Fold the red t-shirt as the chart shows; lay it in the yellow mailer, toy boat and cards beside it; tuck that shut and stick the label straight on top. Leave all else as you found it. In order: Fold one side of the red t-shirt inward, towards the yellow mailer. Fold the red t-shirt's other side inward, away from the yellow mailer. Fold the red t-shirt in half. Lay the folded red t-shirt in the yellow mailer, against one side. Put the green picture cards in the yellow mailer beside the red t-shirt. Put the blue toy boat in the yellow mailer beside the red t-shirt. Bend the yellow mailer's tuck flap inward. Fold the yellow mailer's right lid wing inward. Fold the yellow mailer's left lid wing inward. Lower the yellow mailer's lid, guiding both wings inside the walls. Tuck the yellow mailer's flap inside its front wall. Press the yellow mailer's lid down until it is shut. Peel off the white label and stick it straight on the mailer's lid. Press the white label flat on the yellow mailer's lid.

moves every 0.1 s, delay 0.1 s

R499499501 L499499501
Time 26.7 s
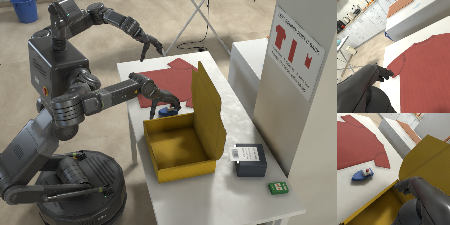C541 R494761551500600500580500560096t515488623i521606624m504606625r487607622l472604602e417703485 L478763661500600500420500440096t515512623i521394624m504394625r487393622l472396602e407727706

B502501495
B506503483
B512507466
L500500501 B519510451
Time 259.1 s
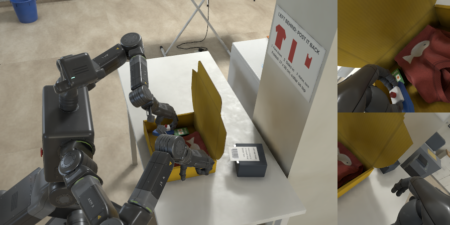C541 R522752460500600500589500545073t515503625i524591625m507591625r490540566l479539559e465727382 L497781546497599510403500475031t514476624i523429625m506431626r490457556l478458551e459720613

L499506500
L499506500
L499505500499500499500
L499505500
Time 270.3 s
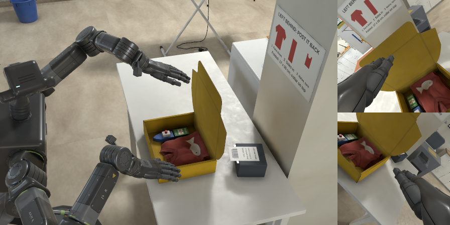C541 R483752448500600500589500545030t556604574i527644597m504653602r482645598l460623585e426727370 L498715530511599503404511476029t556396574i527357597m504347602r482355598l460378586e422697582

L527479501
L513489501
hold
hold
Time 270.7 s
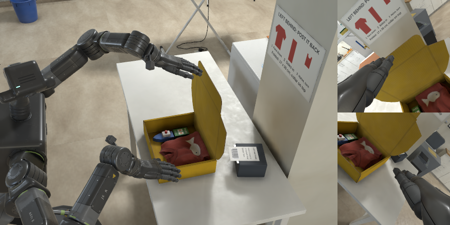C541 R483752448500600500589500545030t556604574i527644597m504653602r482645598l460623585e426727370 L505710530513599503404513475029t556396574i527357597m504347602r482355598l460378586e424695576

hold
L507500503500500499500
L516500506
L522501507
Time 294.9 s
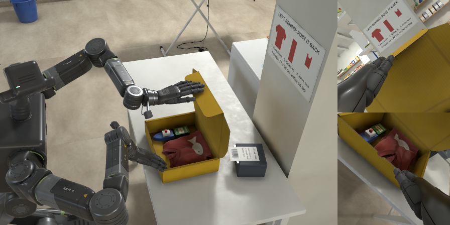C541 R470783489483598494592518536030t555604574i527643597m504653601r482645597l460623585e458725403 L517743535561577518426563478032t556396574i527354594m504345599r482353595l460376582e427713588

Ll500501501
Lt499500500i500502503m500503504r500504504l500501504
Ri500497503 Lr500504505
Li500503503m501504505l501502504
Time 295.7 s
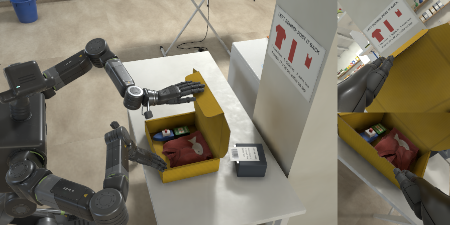C541 R470783489483598494592518536029t555604574i527643597m504653601r482645597l460623585e458725403 L517743535561577518426564478031t555396574i527355595m504345600r482354596l460376584e427713588

R500488497504500500500 L499495498497500507500t501500500l501502503
R502478494508501498500 L498487496497500510500i500505505
R504474491512501498500 L499484494497500511500i500504504r500504504
R505476491514501500500i500502498 L499485492497501510500
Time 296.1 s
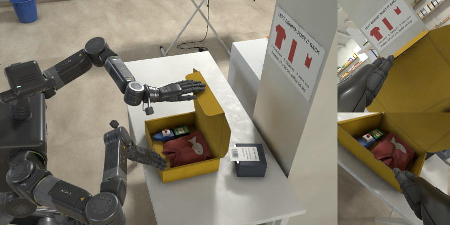C541 R471776487485599503592513537028t555604574i527641600m504653601r482645597l460623585e454725397 L517738534554582516421557475027t556396574i526359598m505349604r482357599l460378586e427710586

R507482489516501503500 L501491492498501507500l501502502
R508486487518501504500 L502494493499501505500m500498498
R509486484519501505500i500501499 L503496493499500504500i500500501m499497497r501500500
R511484483520501505500 L503495492499500504500i500498499r501498498l500500499e503496490
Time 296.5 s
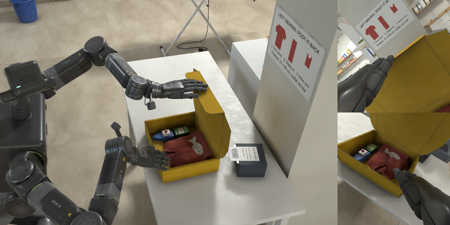C541 R474770483480594526592509538029t555604574i527643598m504653601r482645597l460623585e444730383 L517736531548586514417550475027t555396574i527360600m505347603r482358601l461379587e427708583

R513482481519501506500 L503495492i500498498m499499498r500497497e503495489
R514481480519501506500 L503496492499500502500i500497497l500499498e504496488
R515481479519501505500 L504497492499500503500i500498498m500500499l499498498
R517481480519501505500 L504497492m500501500l500499499
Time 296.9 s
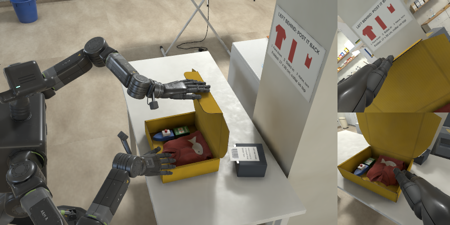C541 R480763476474583550592506539030t555604574i527643597m504653601r482645597l460623585e432734373 L519734527545588513416547474028t555396574i527356597m504349605r482355598l461378585e429707579

R518481481519501505500 L504496492500500502500m500501500
R518481483519501506500 L504497492500500502500t501501501m500497496
R518483485519501506500 L504497493499500503500
R520483488519502506500 L504497492
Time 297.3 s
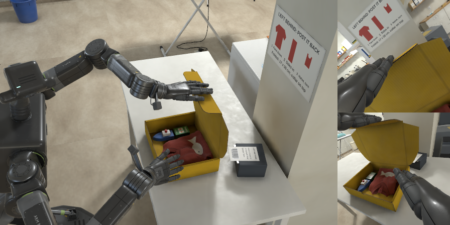C541 R487755469469565570592502539030t555604574i527643597m504653601r482645597l460623585e426737369 L521733524542590512414544474027t555396574i527356597m504351607r482355598l461378585e430707575

R526481491517504508500 L505498491500500502500
R534477494516505510500e512499507 L507498490500500501500
R539476498514505511500 L507498489500500501500
R543476501514506512500 L507499489500500501500
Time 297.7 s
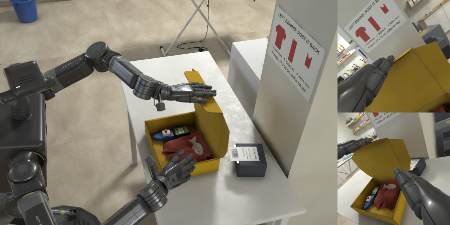C541 R500746467467544584594505534030t555604574i527643597m504653601r482645597l460623585e430737372 L524732520541591512413542474028t555396574i527356597m504350607r482355598l461378585e432707570

R543478504514506512500 L507499489500500502500
R542479506514506512500 L507499489
R538482507514506511500 L506498491500500501500
R533485509514505511500e523511521 L504499493
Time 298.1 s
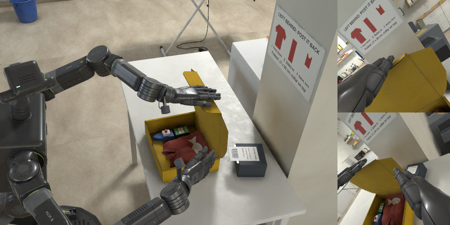C541 R517737469468521592594515529030t555604574i527643597m504653601r482645597l460623585e441738380 L527733515539592512412540474028t556396575i527356597m504350607r482355598l461378585e434707563

R528489512510502508500e522515523 L503499495
R526493515505498504500e527514530 L502500496500500500500
R524496518502496501500e528510534 L502500497
R523498520500495500500e528508538 L502501497
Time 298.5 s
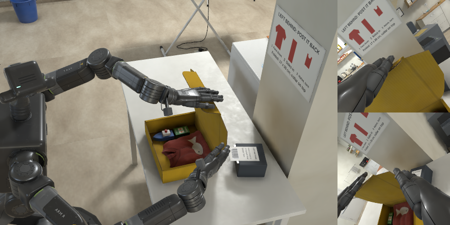C541 R528734474466510593593519532030t555604574i527643597m504653601r482645597l460623585e451743391 L528733513538592511412540473028t556396575i527356597m504350607r482355598l461378585e434708560

R522500521500495500500e527507541 L503501497
R520500520500495500500 L503502497
R513500514500496500500
L499500500500500500500
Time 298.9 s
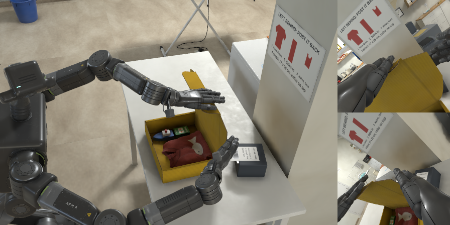C541 R536735481459510591590519538030t555604574i527643597m504653601r482645597l460623585e460744405 L530734512538592511412540473028t556396575i527356597m504350607r482355598l461378585e435709558

R499498501 L498499501
hold
Lt500500499
hold
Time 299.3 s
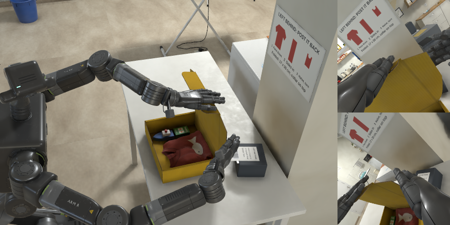C541 R536735481459510591590519539030t555604574i527643597m504653601r482645597l460623585e460744406 L530733512538592511412540473028t556396575i527356597m504350607r482355598l461378585e435709558

hold
L499501500t499500500
L499504500500500499500t502501500
L499506500501500498500
L499506501t503501500
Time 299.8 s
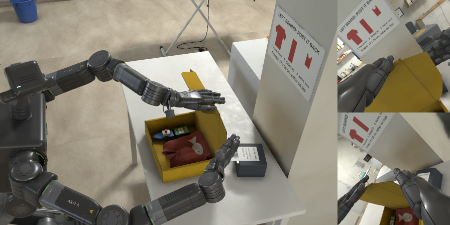C541 R536734481459510591590519539030t555604574i527643597m504653601r482645597l460623585e460744406 L530734512539591511413541473028t555396574i527356597m504350607r482355598l461378585e435709559

L498506500501500498500t503501500e503507500
L499505501e503511502
L499506501501500499500t502501501
L500505501501500499500
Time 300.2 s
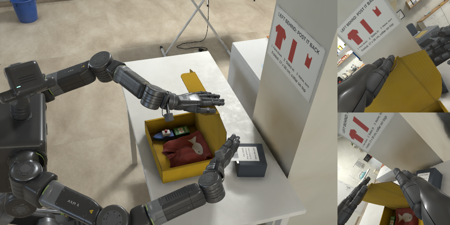C541 R536735481459510591590519538030t555604574i527643597m504653601r482645597l460623585e460744406 L530737511542590512414543474029t558397574i527356597m504350606r482355598l461378585e436712560

L501506502501500499500t500500501
L502506502501500499500t498500501m500496495
L503507502t496499502l500501501
L503508502501500500500m501497495l500501501
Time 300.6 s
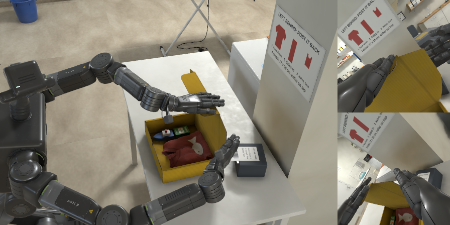C541 R536734481459510591590519538030t555604574i527643597m504653601r482645597l460623585e460744406 L530738511544589512415546474028t557396573i527356597m504349605r482355598l460377584e436713560

L503509503m501497495
L502510503t497500503m501497495
L503511503m501501500l500501502
L503512503500500502500t498501504m501498495l500502504
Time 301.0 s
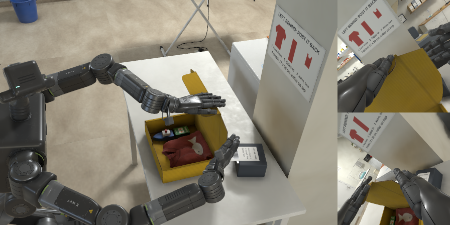C541 R536734481459510591590519539030t555604574i527643597m504653601r482645597l460623585e460744406 L531739512546588513416547475028t556395572i527356597m504347603r482355598l460376583e437714560

L503514503t495500504l500502504
L503514503t496501504l501502503
Lt495501504m500500499l501504505
L501513503t498502505i501500500m500501502
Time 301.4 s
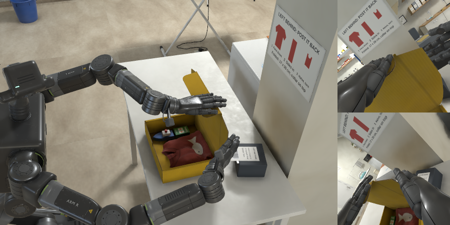C541 R536734481459510591590519539030t555604574i527643597m504653601r482645597l460623585e460744406 L533739512547587513416549475029t555394571i526356596m505345598r482355597l459374581e437715560

Lm500500502l501505506
Lt499503506m500501503l502506507
Ll502506508
Lt499504507i500501501l502507508
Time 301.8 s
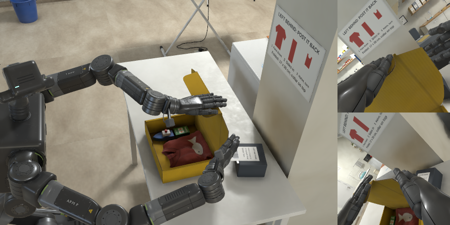C541 R536735481459510591590519539030t555604574i527643597m504653601r482645597l460623585e460744406 L533739512548587514417550476029t555394571i527355596m505346601r482355597l460375582e437715560

hold
Lt499504508i500501501l501506506
Li500501501
R498499501
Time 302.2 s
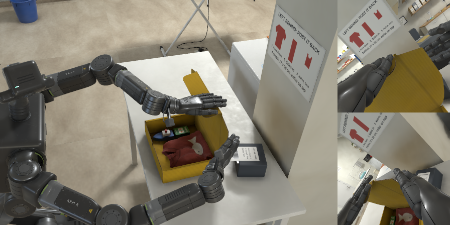C541 R536734481459510591590519539030t555604574i527643597m504653601r482645597l460623585e460744406 L533739512548587513417550476028t555395572i527356597m505347602r482355597l460375583e437715560

R495499503 Lt499505509l501505505
R492500504 Lt500504507
R491499505
R491499504 Lt501505507
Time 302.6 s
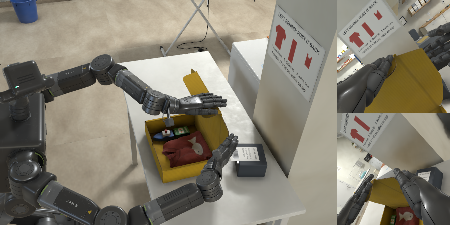C541 R534735482459510591590519539030t555604574i527643597m504653601r482645597l460623585e459745404 L533739512548587512417550476028t555395572i527357597m505347602r482355597l460376582e437715560

R491499503500500499500 Ll501505506
R491500502 Lt501506509l501506507
R491500500 Lt501507509
R491500500 Lt500507509i499500500
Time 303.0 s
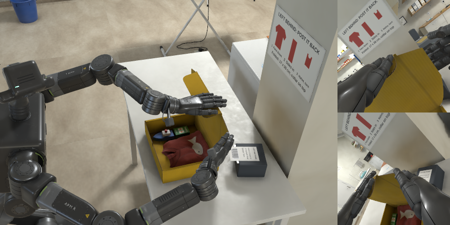C541 R530735482460510591591518538030t555604574i527643597m504653601r482645597l460623585e457746400 L533739512548587512417550476028t556395572i527357597m505347602r482355597l460375582e437715561

R490500500 Lt500507509l501506507
R490499501 Lt500506509l500506507
R490499502 L501514503t499505509l500506508
R491500502m500499501 Ll501508509
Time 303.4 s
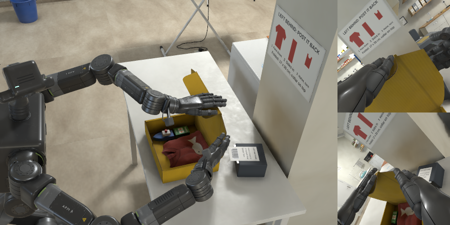C541 R526735482460510591591518538030t555604574i527645595m504654601r482645597l460623585e455746397 L533739512548587512417550475030t556397574i526357597m505347602r482355598l460376583e437715561

R491500503 Lt497505509l501509510
R490500504m500499502 Lt499505508
R490500505i500497503
R490500506m500498503 Ll501508508
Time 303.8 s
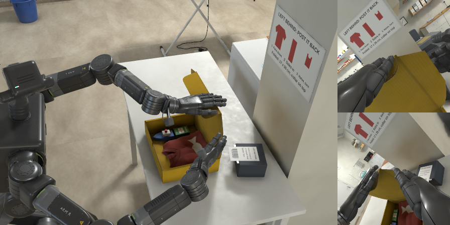C541 R523735482460510591591518537031t555604574i527646594m504655600r482645597l460623585e453747394 L533739512549586513417550476030t555397575i526357597m505347602r482355598l460377585e437715561

R490500507i500496504m500498503r500501499
R490500508i500496504m500497504
R490500508
R490500509i500496504m500495505r501500500 Lt499504507
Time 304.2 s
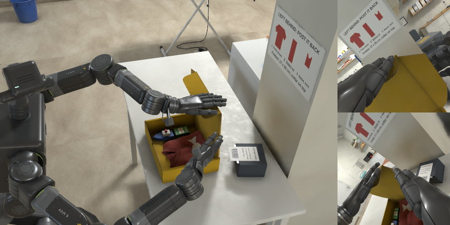C541 R520735483461510592591518537031t555604574i526644595m504655600r482646597l460623585e451747392 L533739512549586513417550476030t555397575i526357597m505347602r482355598l460377585e437715561

R490500510i500496504m500495506r501499500
R491500510501498500500i500496505m501496504
R492500510m501499500r501500499e499498498
R492500510i501497504m501499501r501499500e500497499 Lt500504506
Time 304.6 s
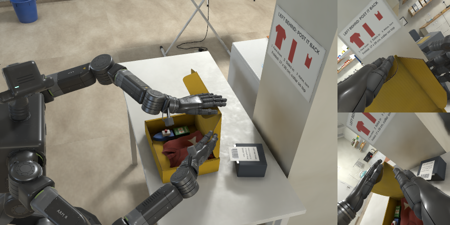C541 R517735486461510592591518537028t555604574i526642598m504652604r482645597l460623585e450747390 L533739512549586513417550476030t555396575i526357597m505347602r482355598l460377585e437715561

R492499510m501500499r500500501e500499500
R493500511i501500501m501500499r500500501 Ll502508507
R494500511i501501500m501500498
R494500512i501501499m501501498
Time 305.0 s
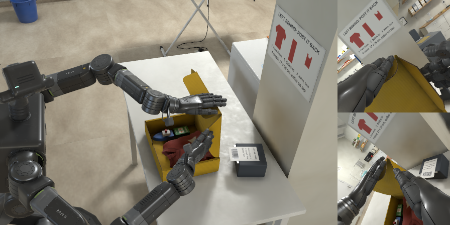C541 R514735488461510592591518537027t555604574i527641600m504652605r483645597l460623585e450746390 L533739512548587513417550476029t556396575i526357597m505347602r482355598l460377585e437715561

R494500512i500502498m501501497
R496500510i500502497m502501496 Ll501507507
Rm502502495 Ll500507507
Ri500503496m502502495 Lt499504506
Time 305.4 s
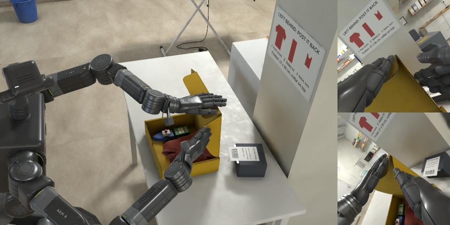C541 R512735491461510591591518537029t555604574i527642599m504654602r483645597l460623585e450746390 L533739512548587512417550476029t556396574i526357597m505347602r482355598l461377585e437715561

Ri500502497m502502495
R500500503m500501500 Ll500507508
Lt498504507
Ri500501497m499500501 Lt500505507
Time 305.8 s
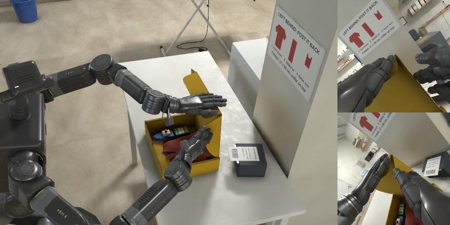C541 R512735491460510591591518537030t555604574i526643598m506655597r483645597l460623585e450746390 L533739512548587512417550476029t556396574i526357597m505347602r482355598l460377584e437715561

Ri500501497m499498504 Ll501509509
Ri501501496
R500500502 L501514502t501505507l501509509
R502500497i501498500m500499502 L500511502t501505507l501509509
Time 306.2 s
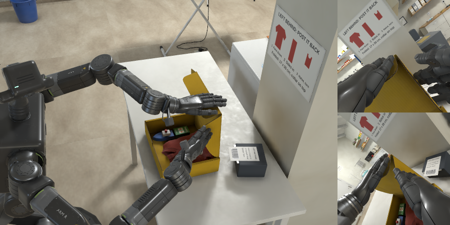C541 R512735491461510591591518537031t555604574i526643597m505655600r483645597l460623585e450746390 L533739512548587513417550476030t556397574i526357597m505347602r482355598l460377585e437715561

R504500492499500500500i500500499m500497503 L499508502499499507500
R506500489i500499503 L499504501
R504499488499501499500i499499503 L498501501498498508500t500504506
R503498489497500497500i500499502m499495504 L497496499498498509500t499503505
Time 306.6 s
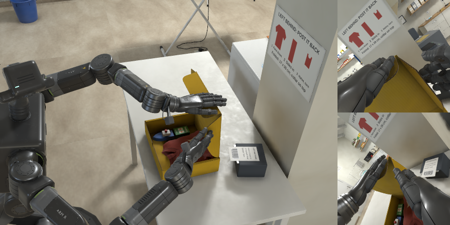C541 R514735488461510592591518537029t555604574i527643597m505652604r483645597l460623585e449746389 L532737512546588512415547476031t556398576i526357597m505347602r482355598l460379588e437714560

R501496490495500494500i500501499m499501498 L495490498498499511500t498503505
R500495493494500493500m499502496 L494485497498499510500t497502504
R499496494494500493500m500504493 L492481498498499509500t494500503l501504503
R498495494494500493500 L491478500498500508500t495498501l500497497
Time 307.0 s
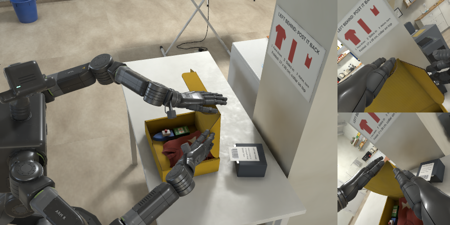C541 R515734484463519591593514535028t555604574i527643597m503650606r483645597l460623585e448744387 L531733511535593510411537474034t554400581i526357597m505347602r482355598l461385593e436711556

R498493493494500493500m501501497 L489478505497500507500t498496497l499493494
R499490492492500493500m501502499 L485480520495501505500t503497495l499493493e494488517
R500487491490499494500m501499502e502484501 L482483535493503504500t504498494l499495495
R501485492490499495500m500500501 L480487546492503503500t502499497
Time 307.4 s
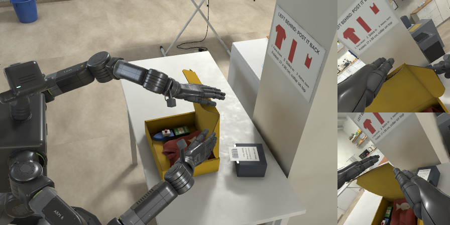C541 R515732480465531588594508534030t555604574i527644596m504654601r483645597l460623585e448740387 L526725514527596505408528473030t553397578i526357597m505347602r482355598l460379588e433706563

R500484494491499496500 L480489547493503502500t502499498
R500486495492499497500m500501499 L480492546494503502500
R501485495492499496500 L481492545493503502500
R501486499490500493500 L482493543489503502500e482509545
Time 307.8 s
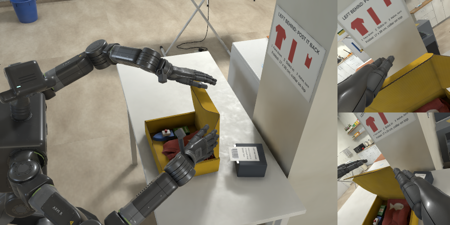C541 R515727478466542584594508534030t555604574i527644596m504653602r483645597l460623585e448736387 L519722530525597496406523475030t556396575i526357597m505347602r482355598l460377585e429707578

R501487504488501491500 L483494541485504501500e480512543
R501487508486501489500 L483494541482504500500
R501487510485501488500 L483494543481504500500
R502486512485502487500 L484494543480503500500
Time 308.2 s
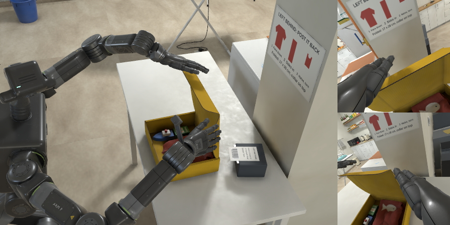C541 R517722478473561575594501533029t555604574i527644596m504653602r483645597l460623585e451728391 L512719548523594474405517476029t556396575i526357597m505347602r482355598l460377585e419714600

R502487514485502487500 L484495541480504500500
R501488515485502488500 L486497538481504500500
R501490515485501488500 L488498534481504500500
R501492515486501488500e504481514 L491500527480503500500
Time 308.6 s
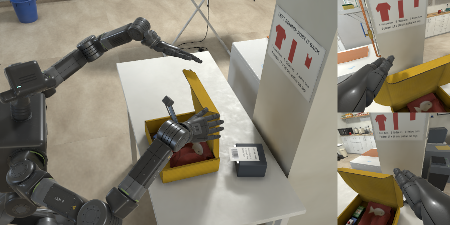C541 R518718483486578561595492531029t555604574i527644596m504653602r483645597l460623585e454721397 L506717562521584449403510477029t556396575i526357597m505347602r482355598l460377585e411723611

R501494514487502489500 L494502520480501500500
R500496515489503491500 L495503515480500501500
R500498517490503493500 L496504512481499501500
R501500521490502494500 L497505511481498501500e490515509
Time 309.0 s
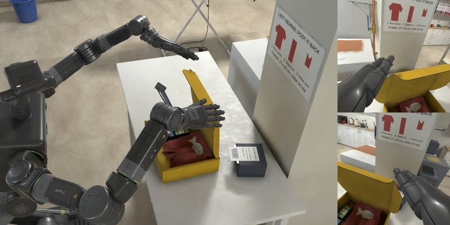C541 R520717488499588547594485530029t555604574i527644596m504653602r483645597l460623585e455714403 L504717570520567428403504477029t556396575i526357597m505347602r482355598l460377585e406731616

R501501523490502494500 L498506511481498502500e489515508
R501502525490503494500 L498506511480498502500e492518506
R500503525490503494500 L498506511480498502500
R501504525490503494500 L498507510480497501500
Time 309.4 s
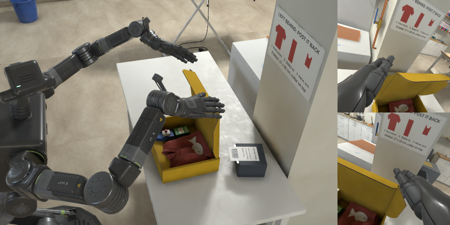C541 R521718497508594534594481529029t555604574i527644596m504653602r483645597l460623585e458709412 L504719573521546414404495474029t556396575i526357597m505347602r482355598l460377585e402738619

R501505524490502494500 L498507509480497501500
R501504522490502493500 L498508507481498501500
R500504520491503493500 L499509506481498501500
R501505519492503493500 L499511505485500501500
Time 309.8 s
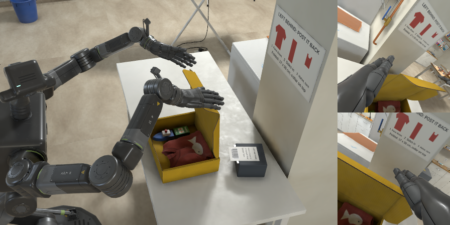C541 R522720505516596522593478530029t555604574i527644596m504653602r483645597l460623585e459706420 L504721577523525406405487473029t556396575i526357597m505347602r482355598l460377585e399744620

R502508519494502494500 L500513504490501501500
R503511520496502494500e502496520 L501517501495503501500
R504513520498502494500e503499520 L503521499498504500500
R504513520498502493500 L503523496500505500500
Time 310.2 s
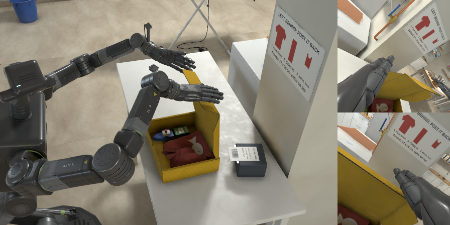C541 R524724514526596512592472528029t555604574i527644596m504653602r483645597l460623585e460704430 L504727579521510403404481478029t556396575i526357597m505347602r482355598l460377585e399752619

R504514519499502493500 L503522496500505500500
R502509512 L502513497
L500505498
hold
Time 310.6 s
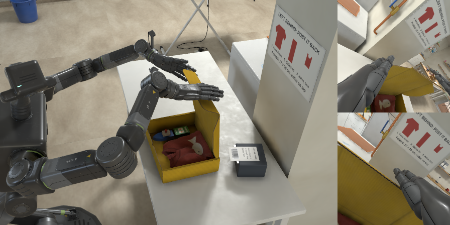C541 R525728521533594510590466527029t555604574i527644596m504653602r483645597l460623585e461705435 L505735578516509402403481483029t556396575i526357597m505347602r482355598l460377585e400756618

hold
R499499499
hold
hold
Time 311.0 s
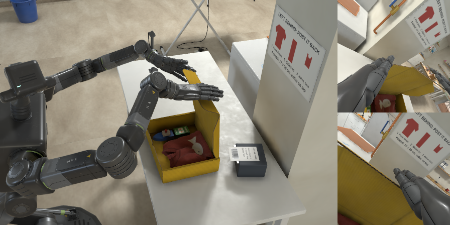C541 R525728521533594510590466527029t555604574i527644596m504653602r483645597l460623585e462705435 L505735578516509402403481483029t556396575i526357597m505347602r482355598l460377585e400756618

hold
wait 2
R499499497 L499498498
R500499496 L499498497
hold
